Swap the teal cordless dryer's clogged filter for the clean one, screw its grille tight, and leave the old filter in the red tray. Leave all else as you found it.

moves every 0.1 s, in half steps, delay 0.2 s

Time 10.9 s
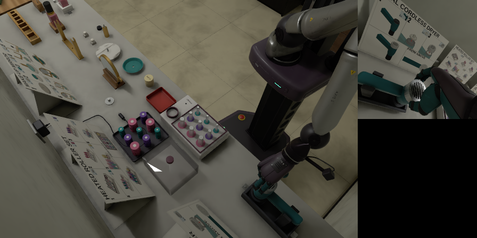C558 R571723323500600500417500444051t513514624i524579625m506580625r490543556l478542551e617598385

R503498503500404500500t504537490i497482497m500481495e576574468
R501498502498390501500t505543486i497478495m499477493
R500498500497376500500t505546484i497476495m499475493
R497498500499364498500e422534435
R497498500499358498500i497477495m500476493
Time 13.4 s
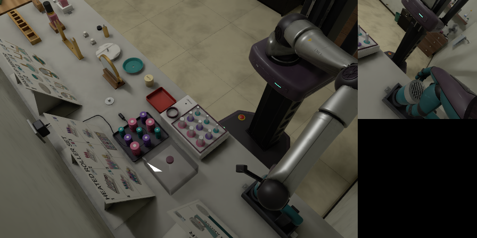C558 R571723323500600500562500578072t516503624i524589626m506590625r490541560l478540554e610635359

R500498503500564500500t500501500
R500498503500596500500r500500502l500500502e480480504
R500498503500620500500
R500498503498632501500r500501501
R501498502497636500500r500501501l501500501
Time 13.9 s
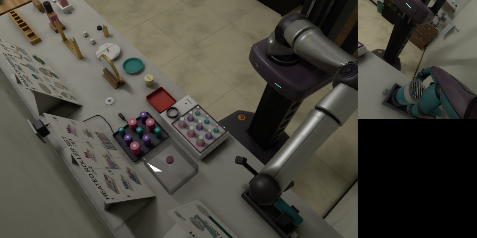C558 R571723323500600500582500558068t515505624i523588626m506589626r490539564l478539558e608633359

R501496504497636500500
R501496504499636498500e533448532
R501496504500638500500
R500498503500638500500
R500498503498638501500e573454548
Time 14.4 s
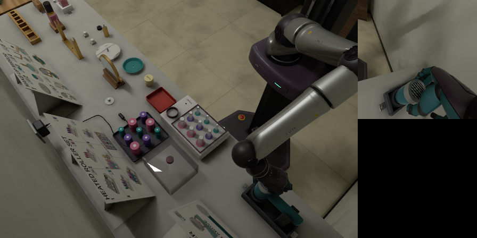C558 R572723323500600500594500466068t515505624i523588626m506589626r490540566l479539560e609623364

R500498503498636501500
R501498504498636501500e595468558
R501498504498638501500
R501498504501638502500e588474564
R501498504501630502500
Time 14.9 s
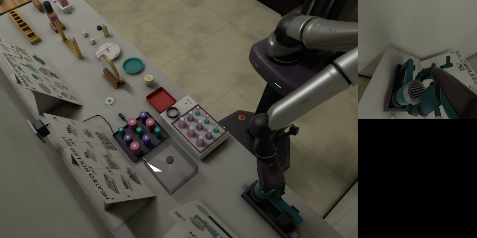C558 R571723323500600500524500403068t515505624i523588626m506589626r490540566l479539560e623614373

R503498503500608503500
R501498502500586503500
R500496497498570504500
R499494496498564504500
R499492496498580504500
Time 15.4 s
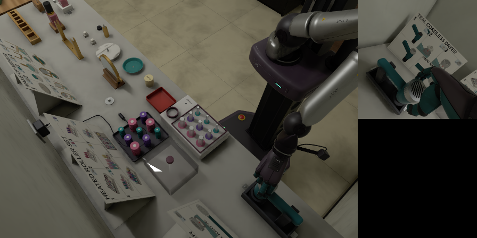C558 R572723324501600501441501419068t515505624i523588626m506589626r490540566l479539560e631605384

R500494500501602502500e442496482
R503498503502624499500
R505502506503634497500
R505502506502636499500
R504500505502636499500t500504500i500497500m500496500
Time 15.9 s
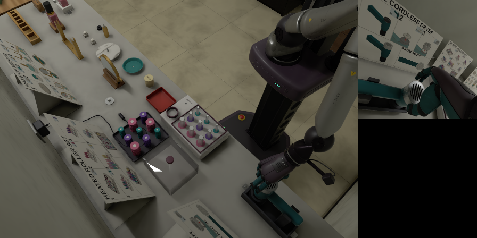C558 R571722323499600499405499469068t515505624i523588626m506589626r490540566l479539560e614599383

R503500503502624499500t500506500i500496500m500495500
R501500502502606499500m500495500
R500500503502572499500t500504500i500496500m500496500
Rt500503500i500499500m500498500
R498498501500514500500t501514499i500493500m500493499r500500498l500500498
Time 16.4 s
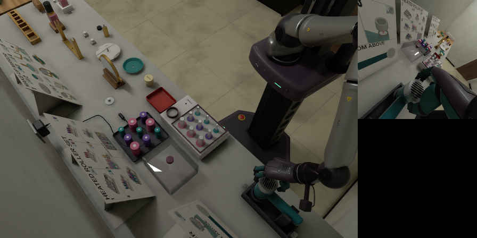C558 R572722323500600500418500557059t515510624i523585626m506584626r490540566l479539560e612610372

Rt502525496i499489499m500488497r500500497
Rt503538490i499481497m500481495l500500497
R500498503500498500500t504545485i498477496m499478493r500500497
R500498503500478500500t504544485r500500497l501500498
R500498503500450500500i498476495m500476493r500500497l501501498
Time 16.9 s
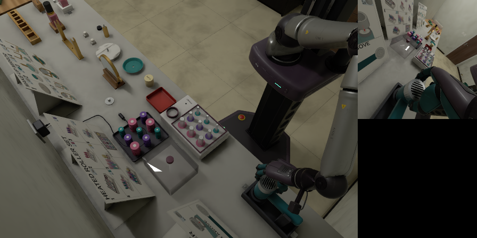C558 R572722323500600500429500570052t515515624i524582626m506581625r490540564l479540558e611612370

R500498503500416500500t504539488i498479496m500479494r500500497l501501498e516460537
R500498503500390500500t503532492i498482497m501482496r500500497l500500498
R500498503500372500500t502525495i498487498m500487497l500500498
R500498503498366501500t501518497i499490499m501490498r500501497l500500498
R501498502498364501500t501513498i499493499m500493499l500501498
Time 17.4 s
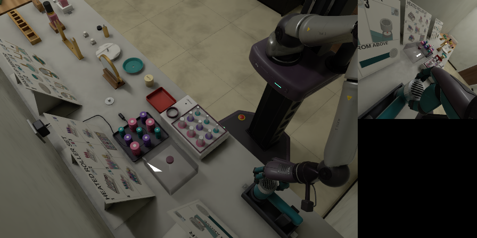C558 R571722323501600500408500538051t515515624i524581625m506581625r491540559l479540554e613607375

R501498502498366501500t501511499i499494500m501494500
R504498502498378501500t501514498i499493499m500492499r499501499l500501499
R504502505500394500500t502523496i499489499m500488497r499502500
R507502508500408500500t503535491i499484497m500484495e617556494
R505500506500406500500t503538490i499482497m500482495r500501500e609572479
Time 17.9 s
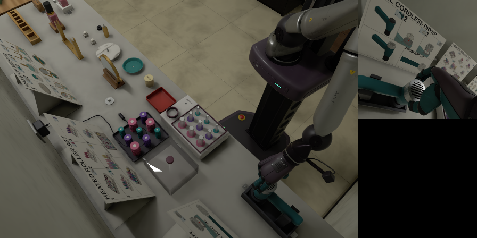C558 R571722323500600500415500447053t515513624i523581625m506580626r490541557l479541552e616598385

R504498502498392501500e561568463
R502498499497376500500t502535491m500483496r500501499
R499498498497368500500t502532492i498484498m501484496l500500499e445536439
R499498498499366498500t502528494i498487498m501487497
R500498500499364498500t502524496i498490499m501489498e415536439
